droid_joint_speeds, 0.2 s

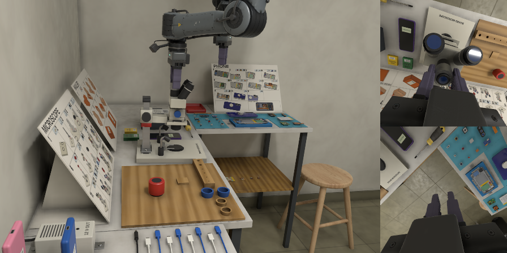R joints 27 61 -60 115 -74 -36 132, 300 -300 335, 0 0 -100, 0 -100 0, 17. L joints 9 -2 -25 81 -56 -88 -67, 393 30 277, 2 1 -100, -54 84 0, 35. Torso joints 768. Base. Camera -65 1187 515, 30 -90 -31, -94 -33 5

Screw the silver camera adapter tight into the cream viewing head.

[0.00, 0.00, 0.00, 0.00, 0.00, 0.00, -0.01, 0.81, 0.25, 0.05, -0.11, -0.23, -0.87, 0.15, -1.13, 0.99, 0.001, 0.000, 0.000, 0.00]
